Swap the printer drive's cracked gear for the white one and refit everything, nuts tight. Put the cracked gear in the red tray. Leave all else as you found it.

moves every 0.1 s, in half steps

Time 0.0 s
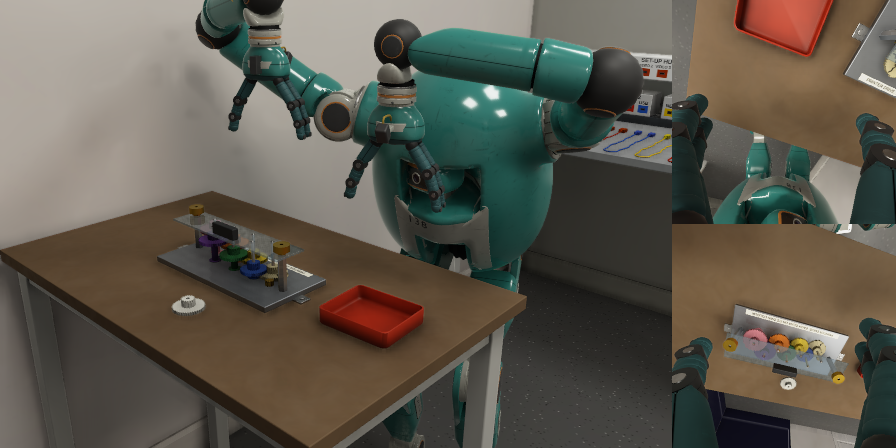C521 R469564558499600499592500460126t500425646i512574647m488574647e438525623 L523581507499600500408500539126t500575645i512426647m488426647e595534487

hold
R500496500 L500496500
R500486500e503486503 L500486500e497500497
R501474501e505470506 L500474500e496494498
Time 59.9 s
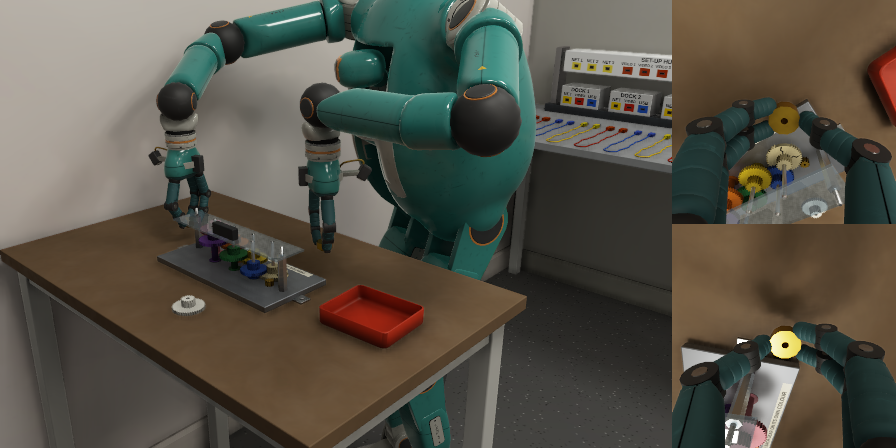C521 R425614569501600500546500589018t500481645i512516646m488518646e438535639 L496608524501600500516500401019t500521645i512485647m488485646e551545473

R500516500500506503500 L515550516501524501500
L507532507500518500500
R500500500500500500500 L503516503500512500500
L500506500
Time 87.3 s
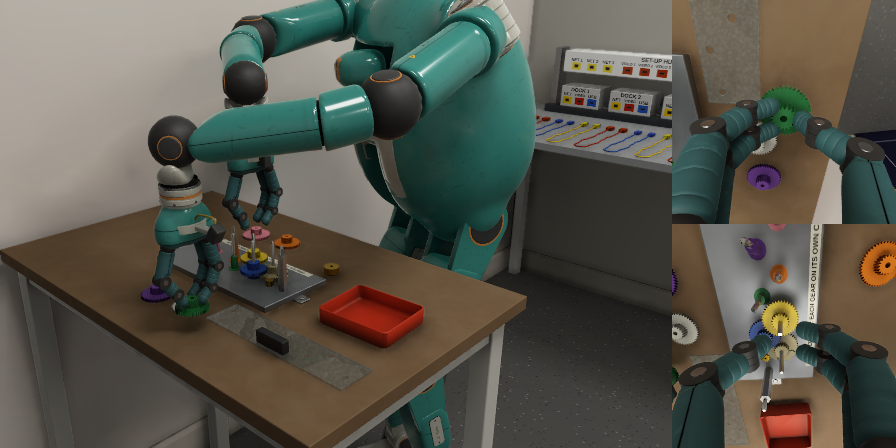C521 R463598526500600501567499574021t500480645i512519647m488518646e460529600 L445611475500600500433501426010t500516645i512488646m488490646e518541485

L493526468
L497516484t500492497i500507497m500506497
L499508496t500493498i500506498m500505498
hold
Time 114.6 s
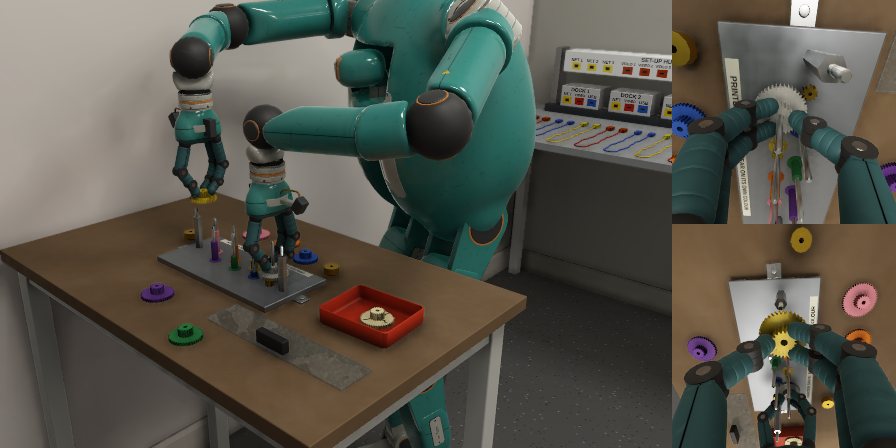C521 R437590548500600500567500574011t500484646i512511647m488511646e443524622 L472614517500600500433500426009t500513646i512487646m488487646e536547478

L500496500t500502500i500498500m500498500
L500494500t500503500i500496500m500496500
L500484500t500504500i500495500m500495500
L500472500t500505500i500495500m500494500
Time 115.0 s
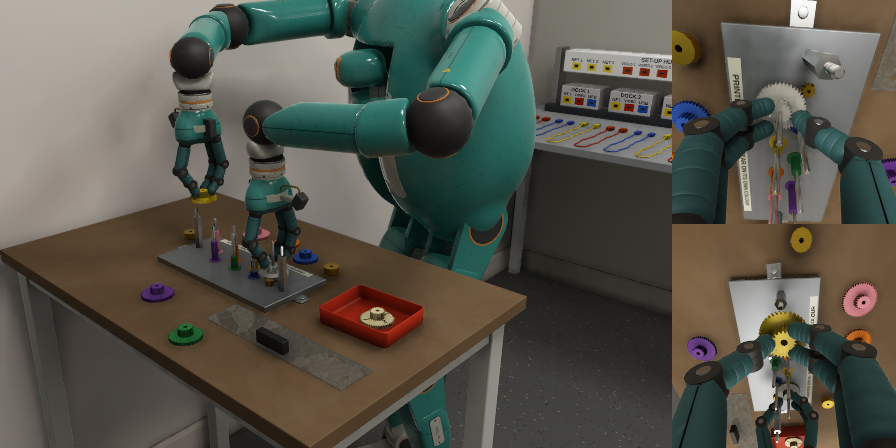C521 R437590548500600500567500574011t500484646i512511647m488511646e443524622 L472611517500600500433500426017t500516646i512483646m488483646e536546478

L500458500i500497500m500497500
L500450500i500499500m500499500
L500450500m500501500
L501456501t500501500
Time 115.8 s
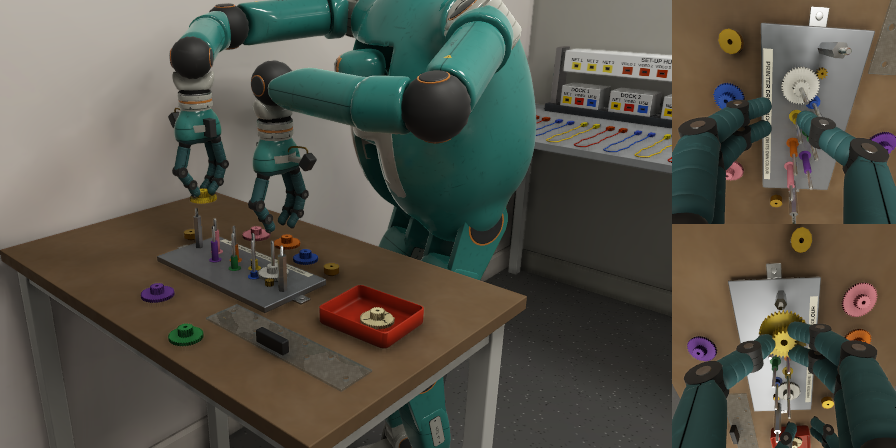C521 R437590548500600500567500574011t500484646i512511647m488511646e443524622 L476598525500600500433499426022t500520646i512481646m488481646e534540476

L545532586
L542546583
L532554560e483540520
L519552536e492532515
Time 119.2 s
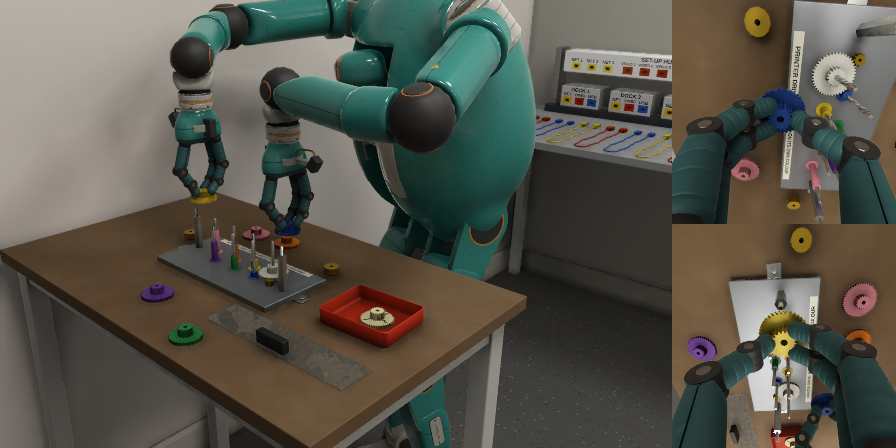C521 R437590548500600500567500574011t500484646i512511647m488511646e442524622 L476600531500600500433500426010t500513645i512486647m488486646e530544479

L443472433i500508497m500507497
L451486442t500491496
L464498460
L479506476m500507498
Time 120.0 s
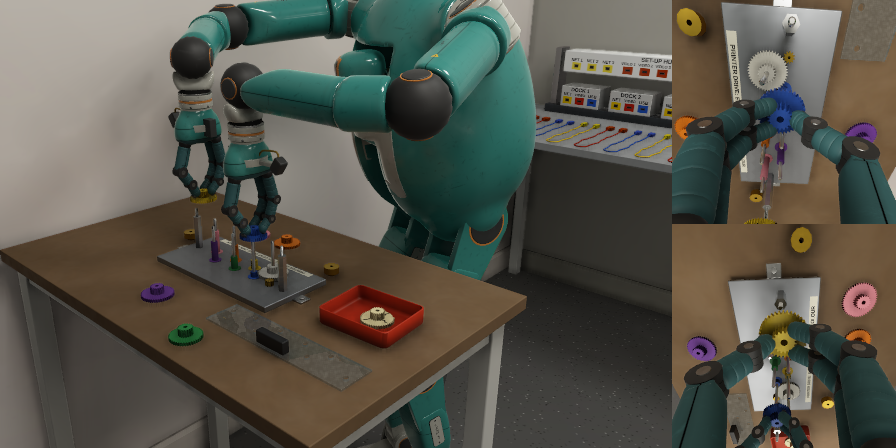C521 R437590548500600500567500574011t500484646i512511647m488511646e442524622 L464597518500600500433500426010t500513645i512486646m488487646e528540479

hold
L499502499
L497504497
L497504497
hold
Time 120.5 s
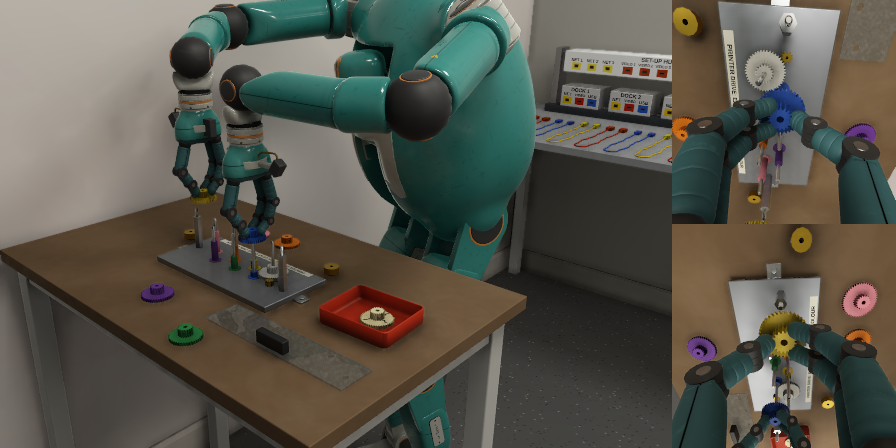C521 R437590548500600500567500574011t500484646i512511647m488511646e442524622 L464598517500600500433500426010t500513645i512486646m488487646e528540479

L500502500
L500504500
L500506500
L500506500
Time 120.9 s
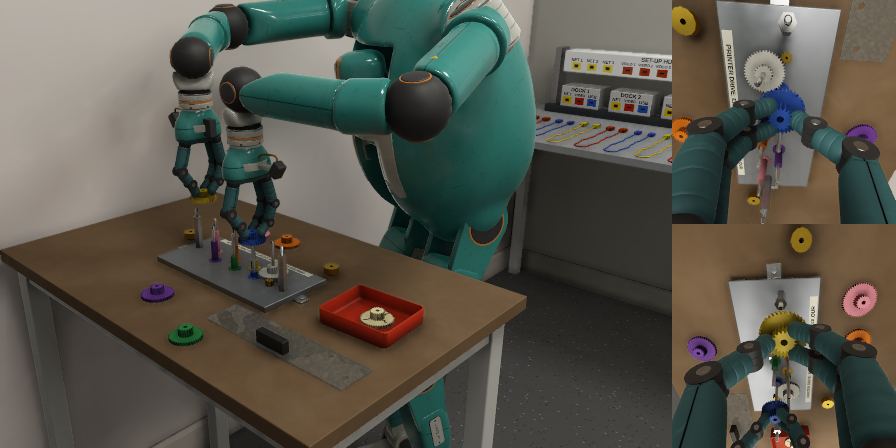C521 R437590548500600500567500574011t500484646i512511647m488511646e442524622 L463599517500600500433500426010t500513645i512486646m488487646e528541479

L500508500
L500508500
hold
hold
hold
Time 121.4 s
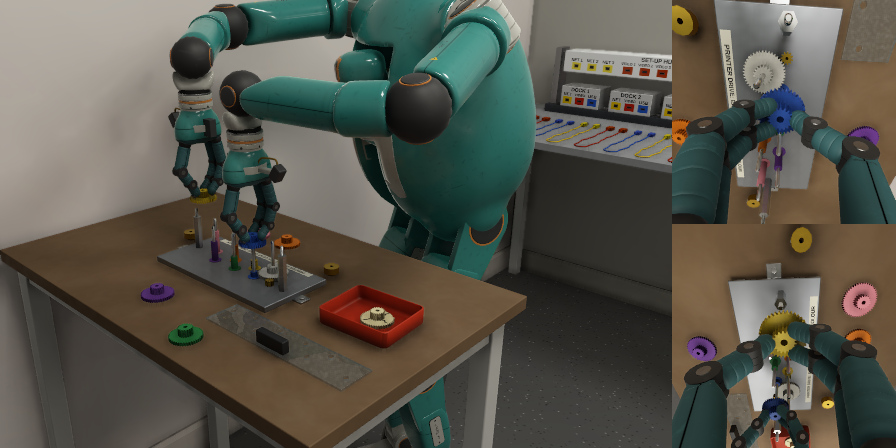C521 R437590548500600500567500574011t500484646i512511647m488511646e442524622 L463600517500600500433500426010t500513645i512486646m488487646e528541479

Ri500495499 L500512500
L500524500
L500534500
L500538500
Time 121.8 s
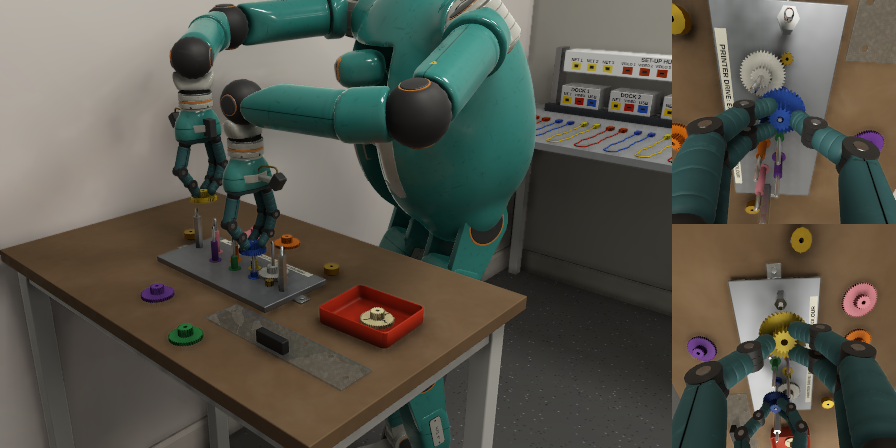C521 R437590548500600500567500574011t500484646i512512647m488511646e442524622 L463605517500600500433500426010t500513645i512486646m488487646e529544480

Ri500494497 L501540501
L500536500500500500500
L500526500
L500516500
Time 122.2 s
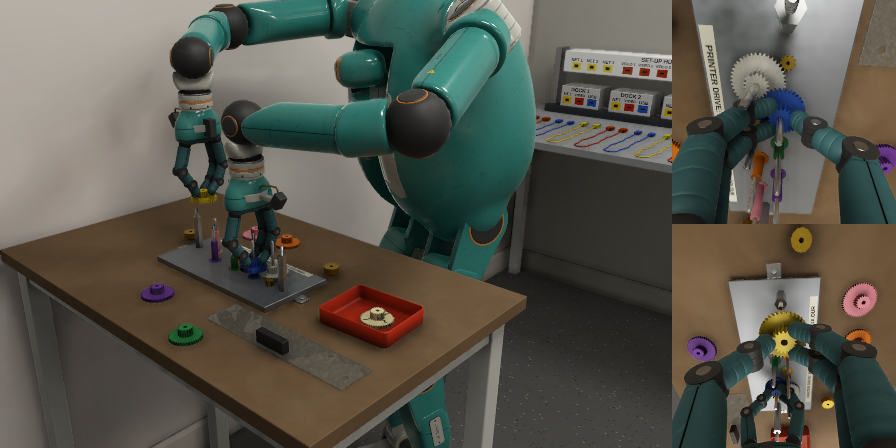C521 R437590548500600500567500574011t500484646i512512647m488511646e442524622 L463612517500600500433500426010t500513645i512486646m488487646e529547481

hold
L500502500
hold
hold
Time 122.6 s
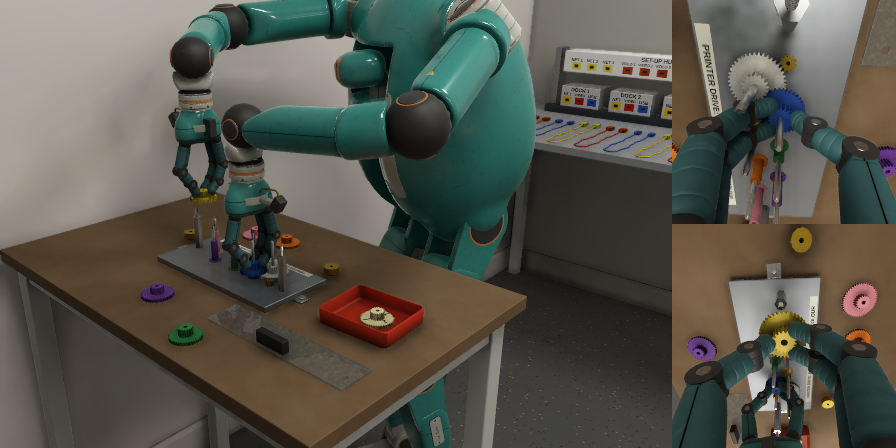C521 R437590548500600500567500574011t500484646i512512647m488511646e442524622 L463613517500600500433500426010t500513645i512486646m488487646e529548481

Lt500495498i500505498m500504498
L500498500t500499500i500500501m500500501
L500496500t500502500i500498500m500498500
L500492500t500503500i500497500m500497500
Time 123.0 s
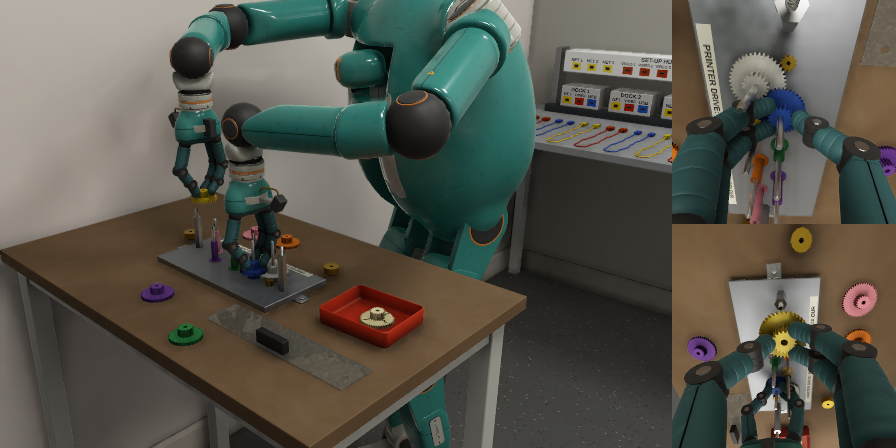C521 R437590548500600500567500574011t500484646i512512647m488511646e442524622 L463613517500600500433500426013t500514646i512485647m488485647e529547481

L500484500t500504499i500496499m500496499
L500472500
L500460500t500503500i500498500m500498500
L500452500
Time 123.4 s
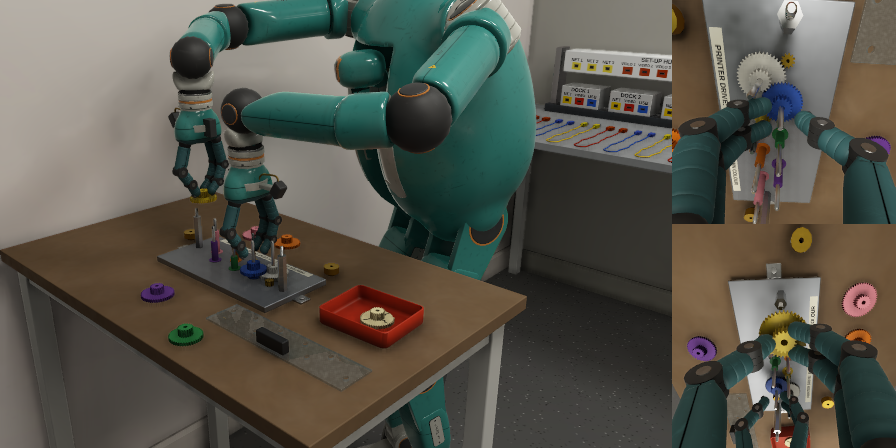C521 R437590548500600500567500574011t500484646i512512647m488511646e442524622 L464606517500600500433500426020t500519645i512481646m488482646e529545480

L500452500
R501500499 L499458499
R509504492 L495472491t500501500
R518508484 L491484481
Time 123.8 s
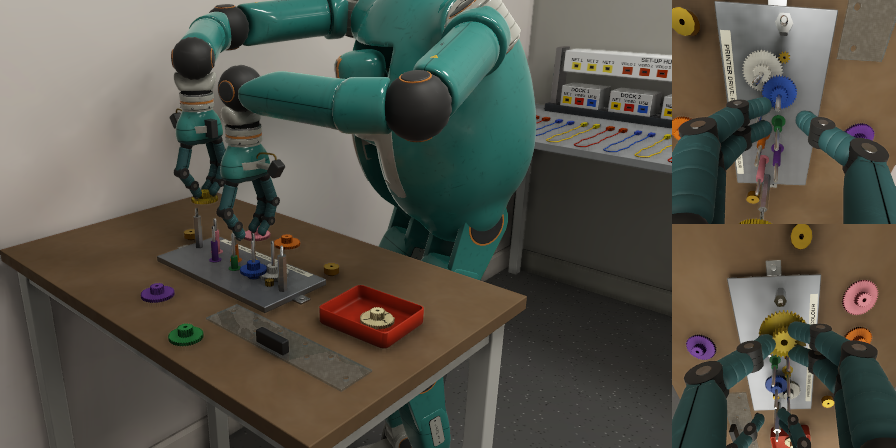C521 R439591547500600500567500574011t500484646i512512647m488511646e443525621 L463598516500600500433500426021t500520645i512481647m488482646e528540479

R536510468e517500468 L485498460
R552512453e527500455 L476508441
R566512441e539506441 L470516428
R572514436e546510437 L468520419
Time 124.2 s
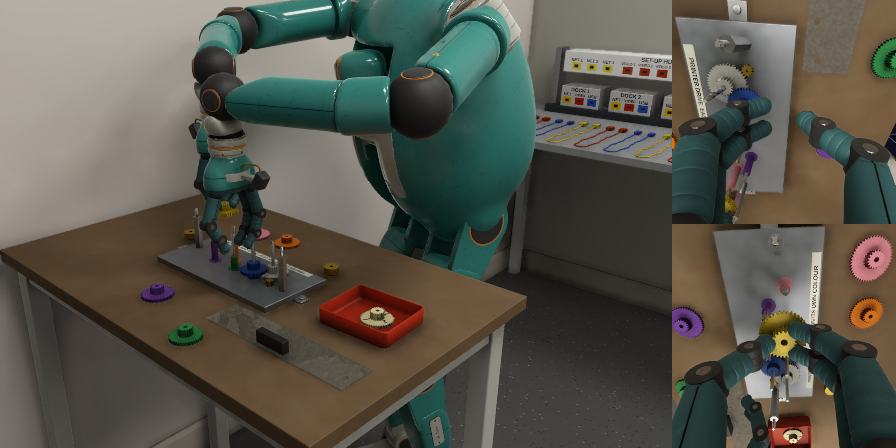C521 R451594536500600500567500574011t500484646i512512647m488511646e449526612 L457600503500600500433500426022t500520645i512481647m488482646e529539479

R569512439e549508440 L465524416500500500500
R559516449 L465528416
R540514464 L464526417
R525512477 L465528419
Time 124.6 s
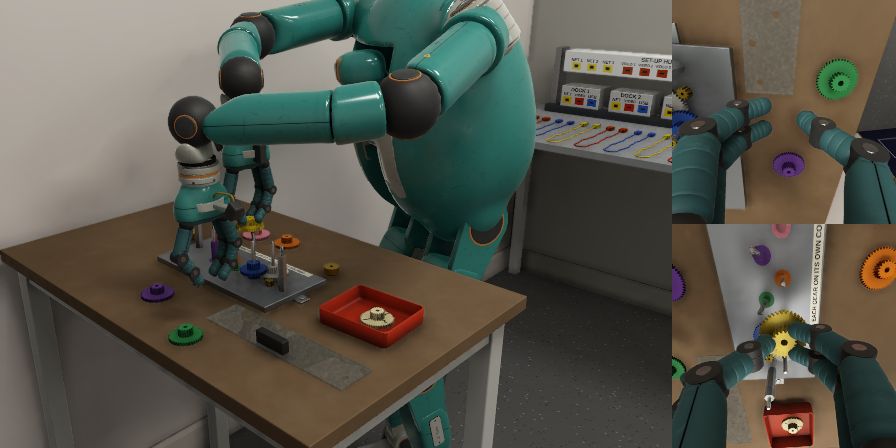C521 R462597526500600500567500574011t500484646i512512647m488511646e458528601 L450606484500600500433501426022t500520645i512481647m488482646e525540481

R512508489 L469528426
R503508497 L474524435
L480522454
L489520472
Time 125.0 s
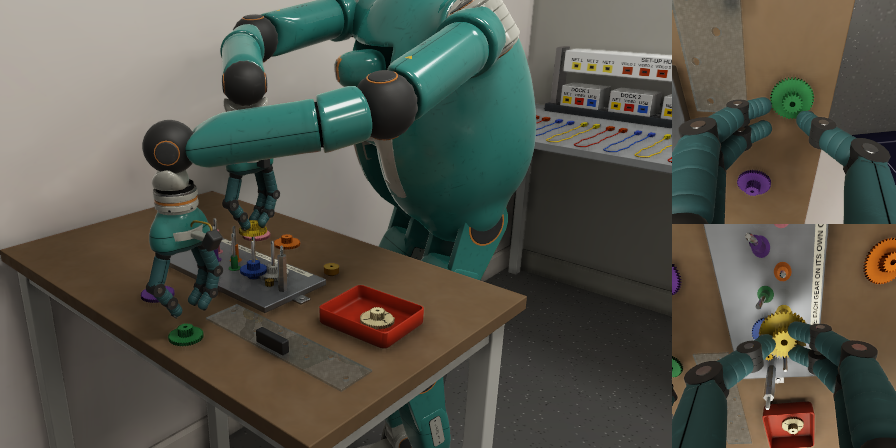C521 R463598526500600500567500574011t500484646i512512647m488511646e460529599 L444611472500600500433500426022t500520645i512481647m488482646e518541486

L495512488
L499506496
hold
hold
hold
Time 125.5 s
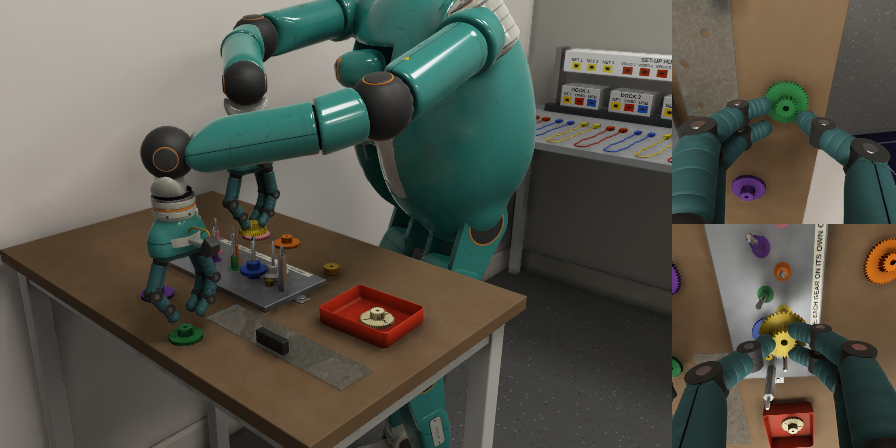C521 R463598526500600500567500574011t500484646i512512647m488511646e460529599 L444612471500600500433500426022t500520645i512481647m488482646e516542487

hold
L499514499
L496530498
R499504501 L496532498
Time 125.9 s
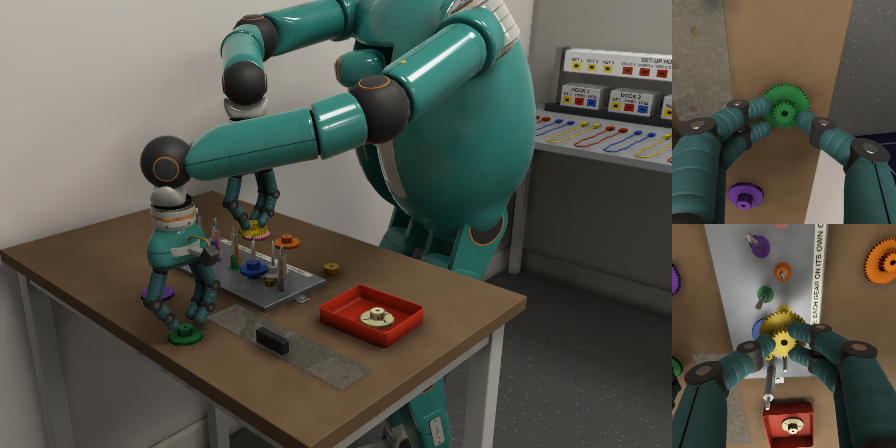C521 R463598526500600500567500574011t500484646i512512647m488511646e460529599 L443616470500600500433500426022t500520645i512481647m488482646e515543488

R499506501 L499522499
R500506500
R501506499
R500506500 L500500500
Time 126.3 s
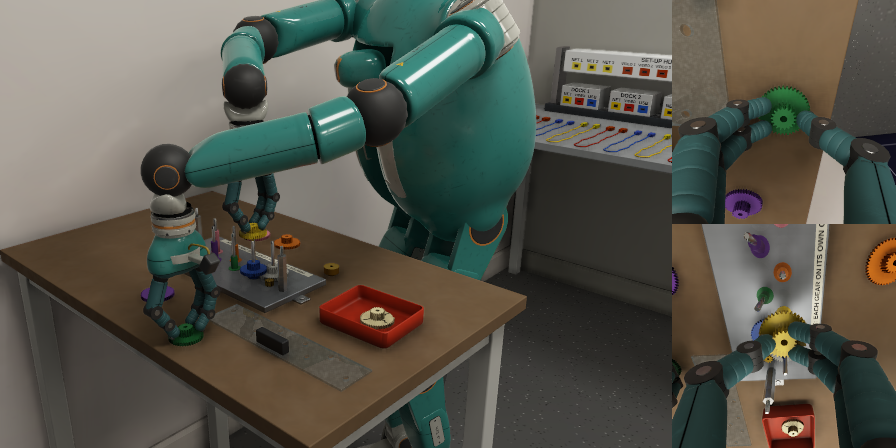C521 R463599526500600500567500574011t500484646i512512647m488511646e460530599 L443618470500600500433500426022t500520645i512481647m488482646e514545489

R500506500
R500504500
hold
hold
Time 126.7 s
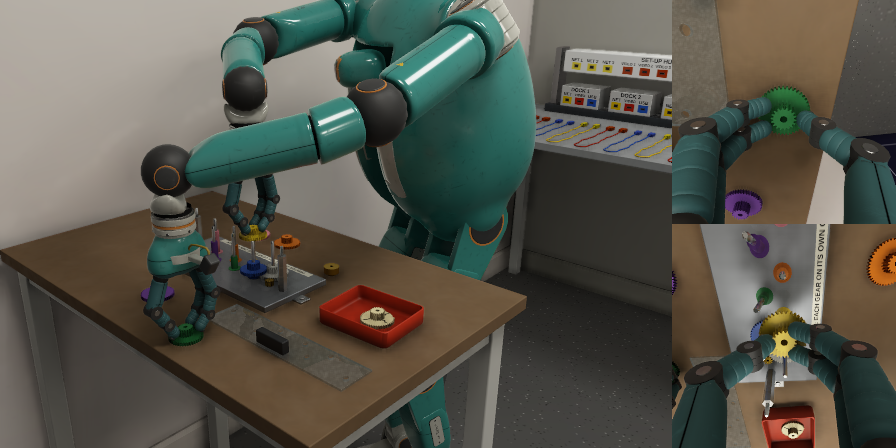C521 R463600526500600500567500574011t500484646i512512647m488511646e460530599 L443618470500600500433500426022t500520645i512481647m488482646e514545489

R500516500
R500532500
R500542500
R500544500
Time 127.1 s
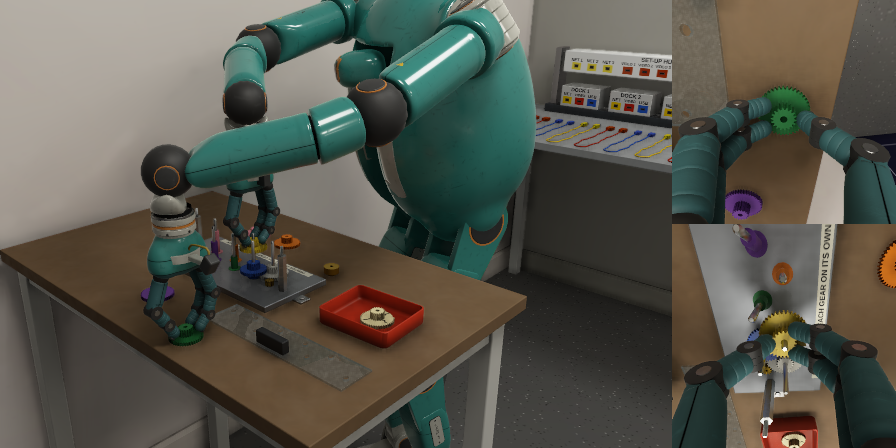C521 R463607526500600500567500574011t500484646i512512647m488511646e461534599 L443618470500600500433500426022t500520645i512481647m488482646e514545489

R501536499
R500522500
R500508500
hold
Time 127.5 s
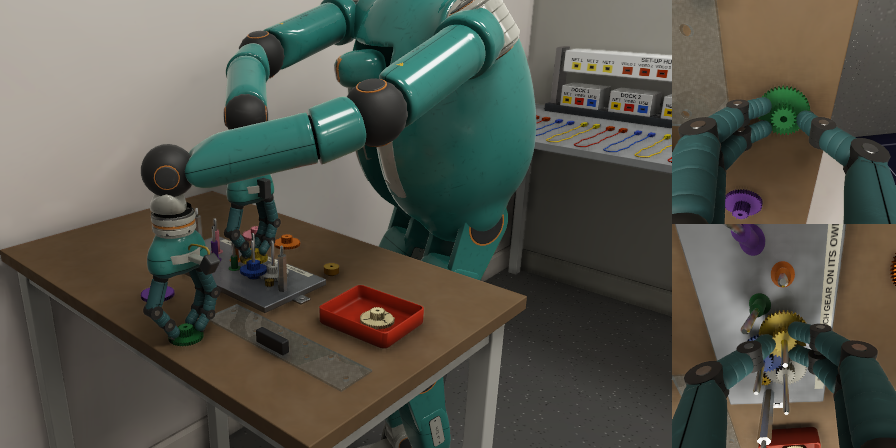C521 R463611526500600500567500574011t500484646i512512647m488511646e463537598 L443618470500600500433500426022t500520645i512481647m488482646e514545489

hold
Rt500504499i500497499m500497499 Lt500495500i500505500m500504500
Rt500499500i500499500m500499500
R500500500t500498500i500502500m500502500 Li500505500m500504500
Rt500497500i500503500m500503500 Lt500495500i500505500m500505500
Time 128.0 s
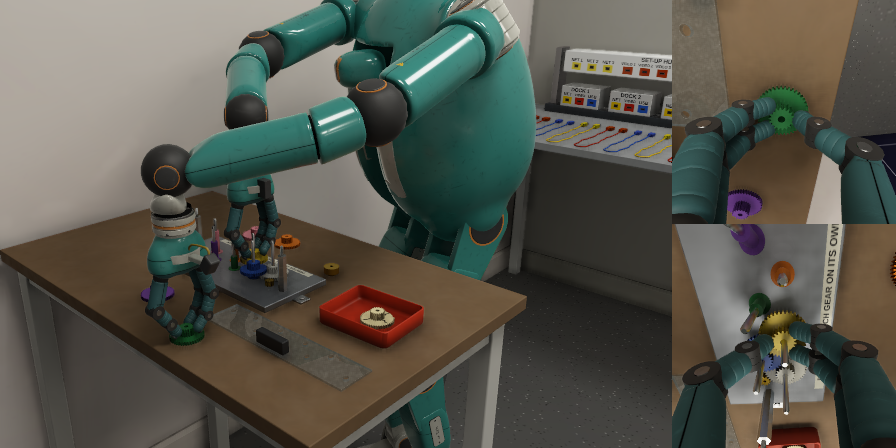C521 R463611526500600500567500574014t500482646i512513647m488512647e463537598 L443618470500600500433500426014t500516646i512485647m488485646e514545489

Rt500497500i500504500m500504500 Lt500501500i500501500
Rt500497500i500504500m500504500 Lt500499500i500501500m500501500
Rt500499500 Lt500495498i500504498m500502499
Ri500503500m500504500 Lt500490496i500507497m500504498
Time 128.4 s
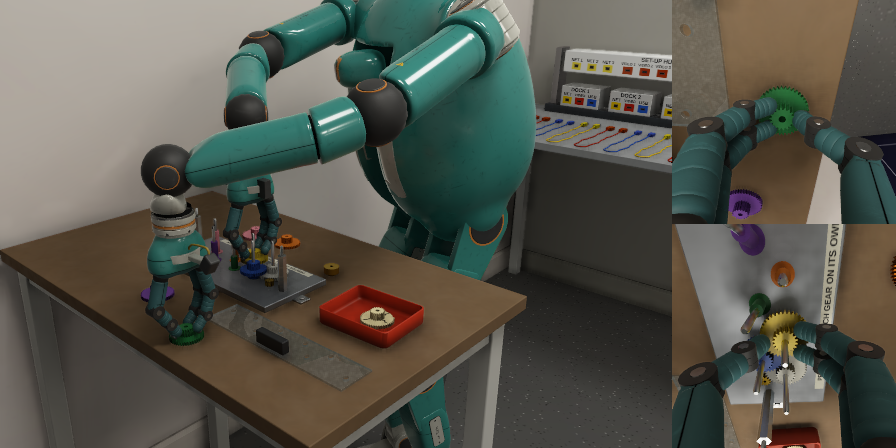C521 R463611526500600500567500574021t500479646i512517647m488516647e463537598 L443618470500600500433500426012t500515646i512486647m488486647e514545489

Li500506498
Lt500492497i500506498m500506498
R500492500
R500480500t500501500 Li500507498
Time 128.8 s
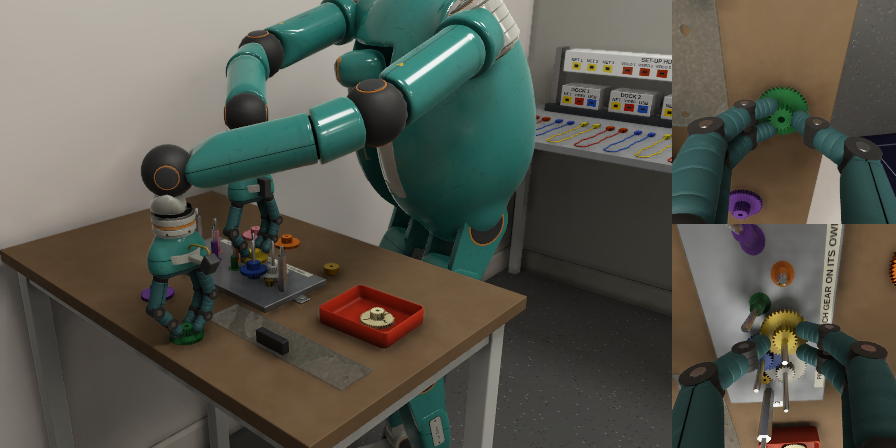C521 R463611526500600500567500574022t500479646i512519647m488519647e463536598 L443618470500600500433500426011t500514645i512486647m488487646e514545489

R500466500 L500494500t500492497
R500458500 L500486500
R500458500e491470502 L500476506
R500460500 L503470516t500491497i500507497m500506498
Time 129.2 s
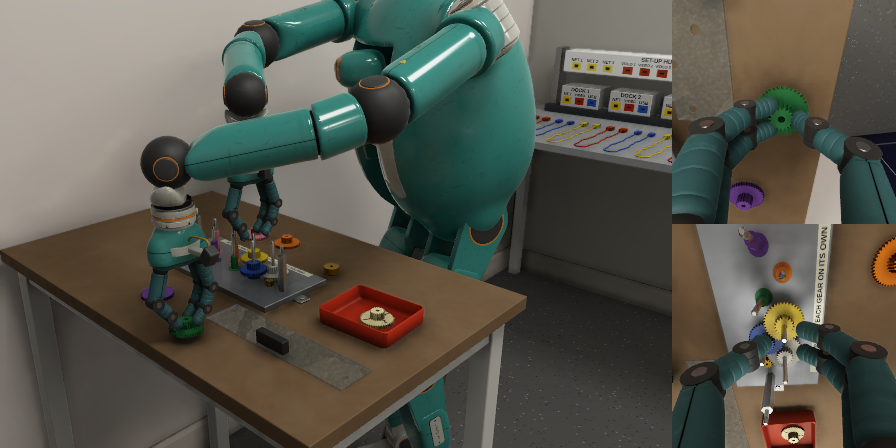C521 R463601526500600500567500574022t500480646i512519647m488519647e461532599 L443615471500600500433500426011t500514645i512486647m488487646e515543488

R501468504 L507466534
R504482513 L511464557i500508497
R508492527 L514460579m500507497
R514502546 L519458593t500490496
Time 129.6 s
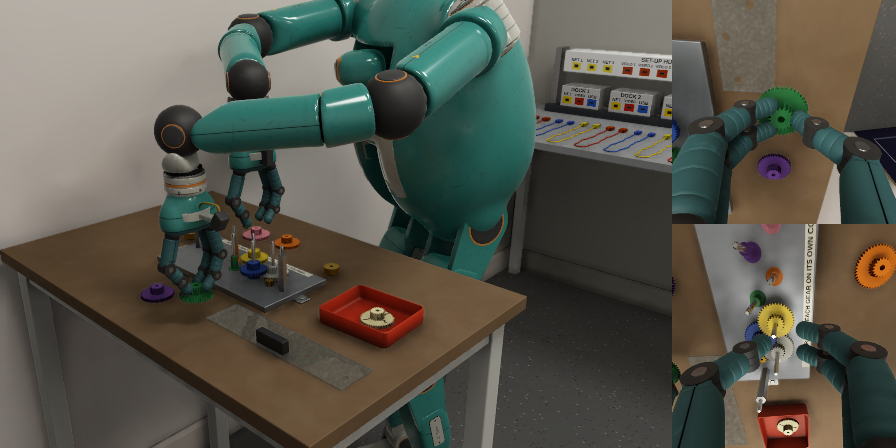C521 R464598529500600500567500574022t500480646i512519647m488519647e457529602 L446607483500600499433499426010t500514645i512487647m488487646e520541484

R521512562 L520460600i500509497m500508497
R524520572 L520464603
R527526578 L518468604
R528532579e466510555 L520472603
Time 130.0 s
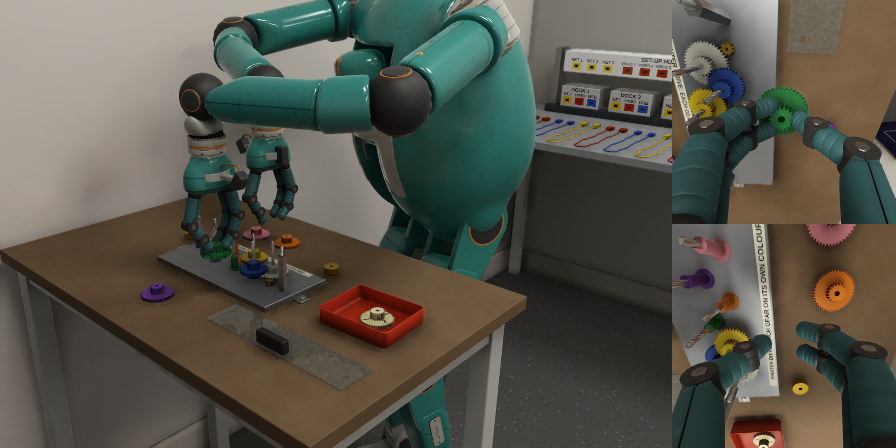C521 R470603546500600500567500574022t500480646i512519647m488519647e448531614 L451599508500600499433499426010t500514645i512487647m488487646e522539482

R526532574 L517478597
R522532566 L515486586
R517530552 L512496567
R512528535 L509502543
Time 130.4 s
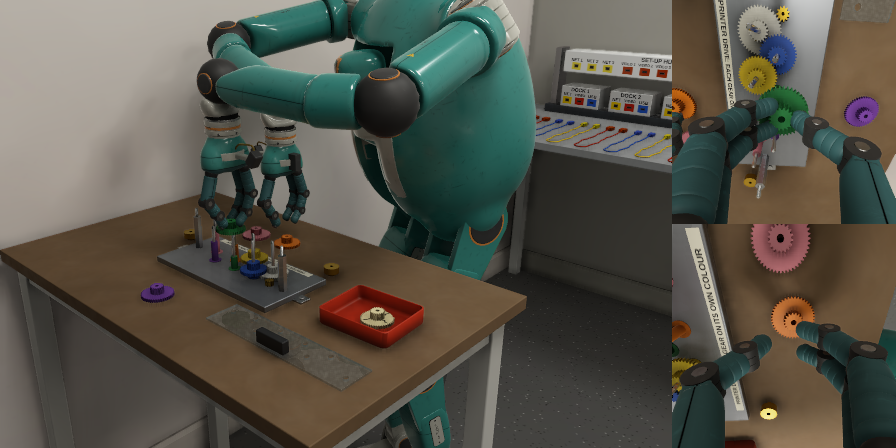C521 R474610559500600500567500574022t500480646i512519647m488519647e443534624 L454596525500600500433500426010t500514645i512487647m488487646e518541485

R508520517 L504504523
R503512506 L502506509
R500506500 L500506500
hold
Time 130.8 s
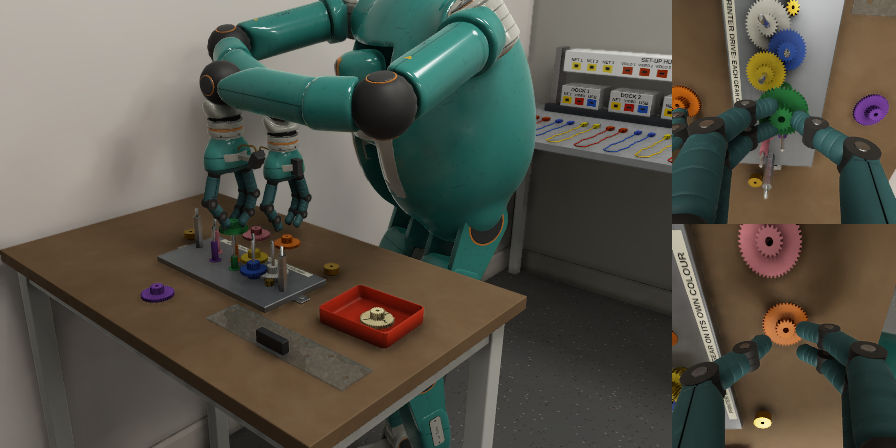C521 R475612560500600500567500574022t500480646i512519647m488519647e443535625 L454598527500600500433500426010t500514645i512487647m488487646e517542486

hold
L500500500
hold
R500508500
R501524501 L499504499
R501534501 L497504497
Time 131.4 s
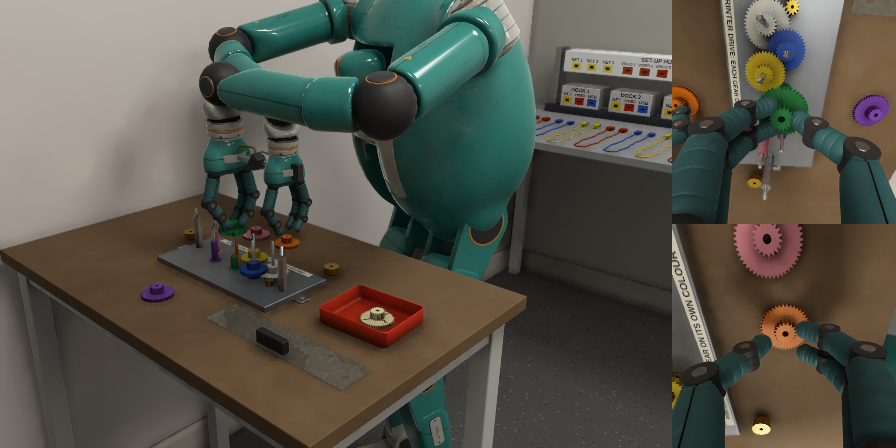C521 R475615560500600500567500574022t500480646i512519647m488519647e443537625 L454598526500600500433500426010t500514645i512487647m488487646e517542486

R500530500
R500518500 L499500501
L499504501
R500502500 L500506500
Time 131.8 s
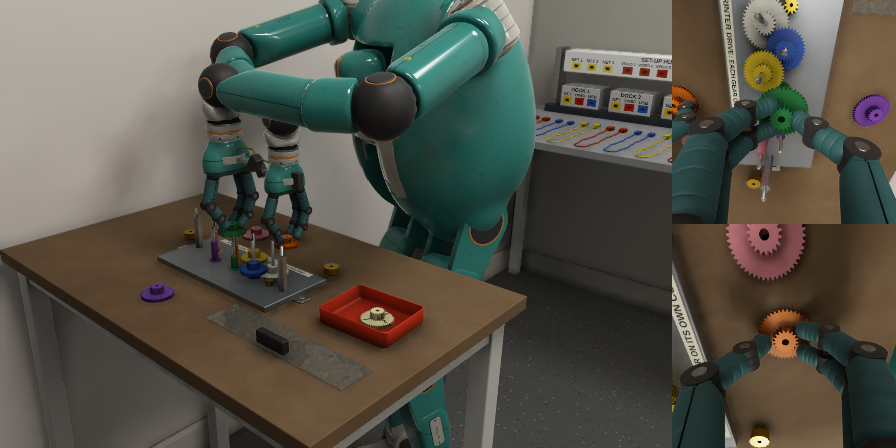C521 R475619560500600500567500574022t500480646i512519647m488519647e444539625 L454599526500600500433500426010t500514645i512487647m488487646e517542486

L500506500
L500506500
L500508500
L500506500
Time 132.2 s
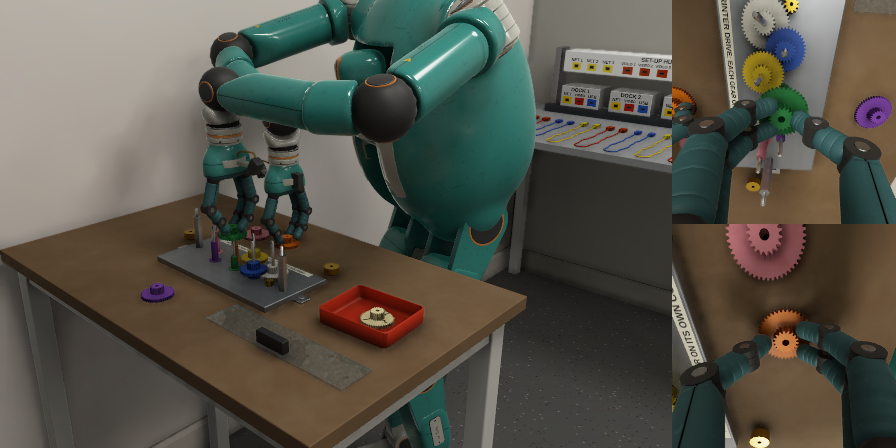C521 R475619560500600500567500574022t500480646i512519647m488519647e444540625 L454600526500600500433500426010t500514645i512487647m488487646e517543486

hold
hold
L500514500
L500528500
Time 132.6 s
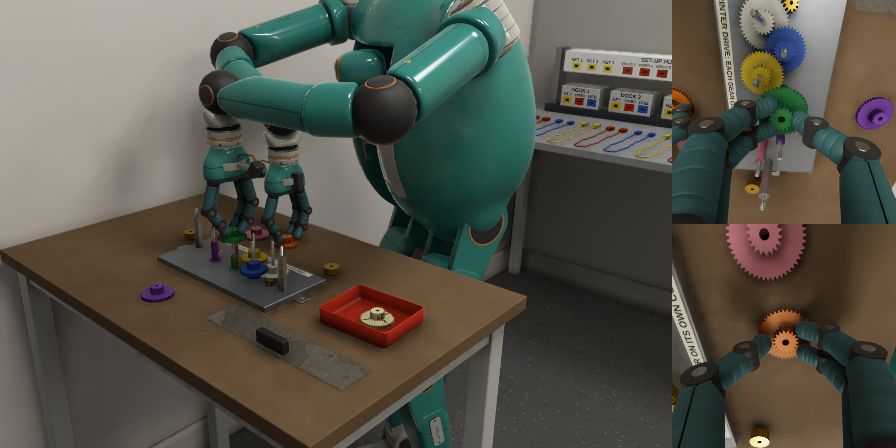C521 R475619560500600500567500574022t500480646i512519647m488519647e444539625 L454601526500600500433500426010t500514645i512487647m488487646e517543486

L500538500
L500538500
L500530500
L501518499
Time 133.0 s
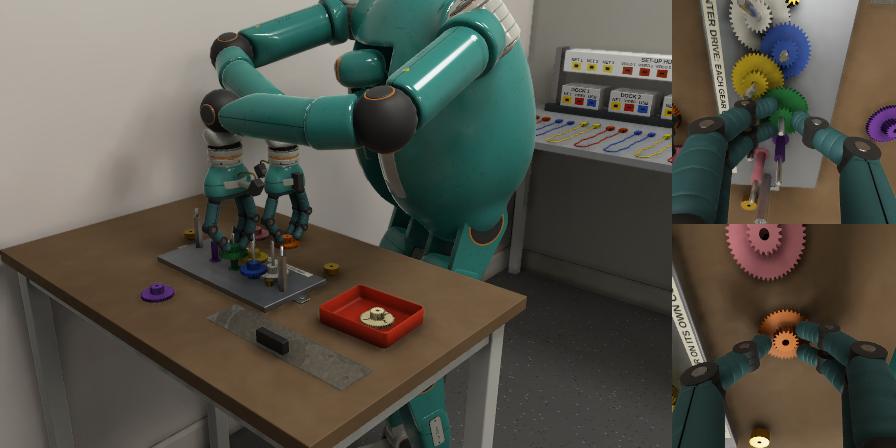C521 R475619560500600500567500574022t500480646i512519647m488519647e444540625 L454609526500600500433500426010t500514645i512487647m488487646e518547488

L500508500
hold
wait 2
Rt500506500i500494500m500495500 Lt500495498i500504499m500503499
Lt500501500i500501500m500501500
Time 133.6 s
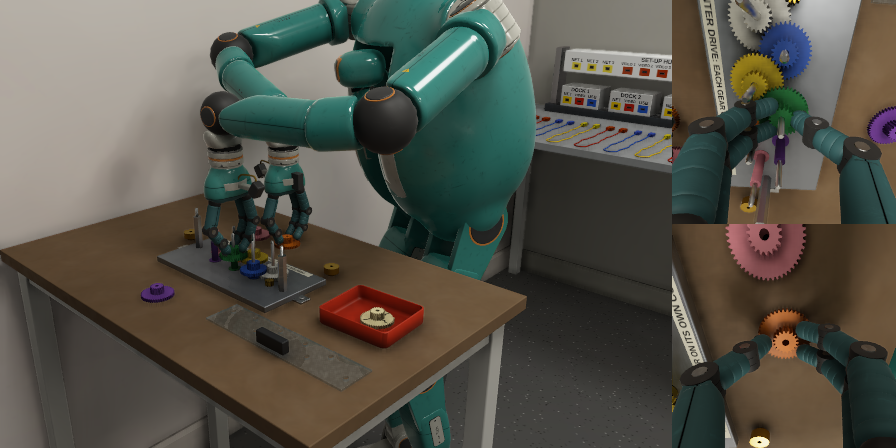C521 R475619560500600500567500574021t500480646i512519647m488519647e444540625 L454610526500600500433500426010t500514645i512487647m488487646e518547488

Rt500506500i500494500m500495500 Lt500502500i500499500m500498500
Rt500501500m500494500 Lt500502500i500497500m500497500
Rt500501499i500499499m500494500 Lt500503500i500496500m500496500
Rt500506498i500495498m500497499 Li500496500m500496500
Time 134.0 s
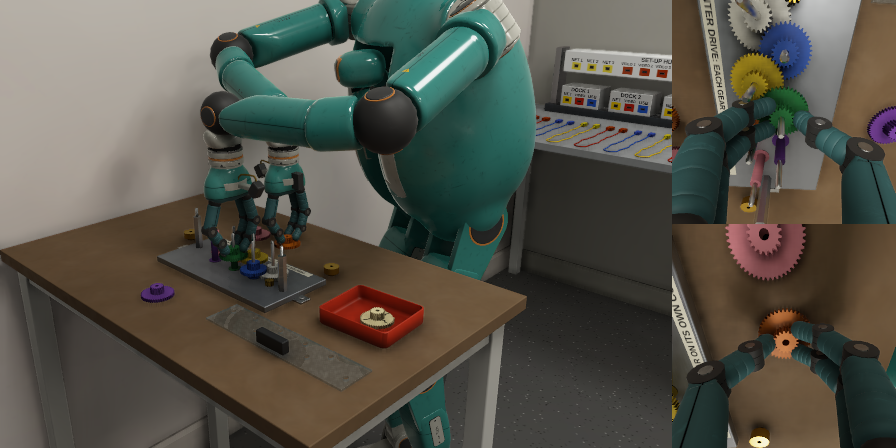C521 R475619560500600500567500574013t500484646i512514647m488513647e444540625 L454610526500600500433500426016t500517645i512484647m488485646e518547488

Rt500511496i500493497m500496497 Lm500498500
hold
Ri500492497m500495497 L500494500t500501500
Rm500494498 L500482500
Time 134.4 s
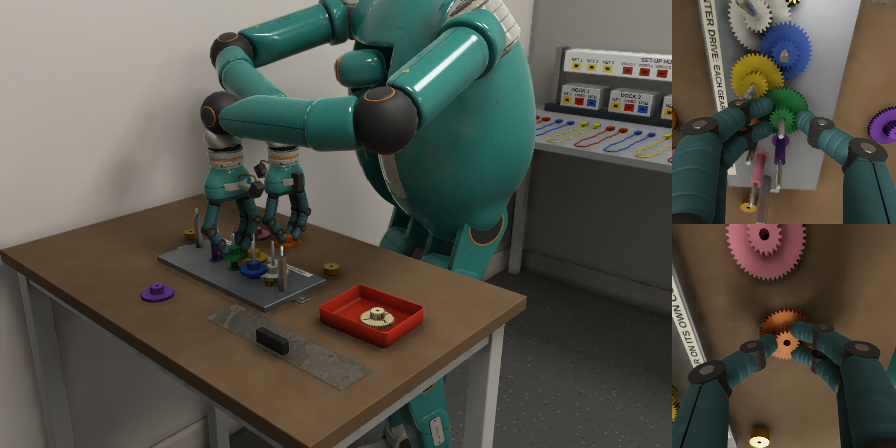C521 R475619560500600500567500574011t500486646i512514647m488514646e444540625 L454610526500600500433500426020t500519646i512482647m488483646e518547488

L500470500m500499500
L500464500
L500462500
L500462500
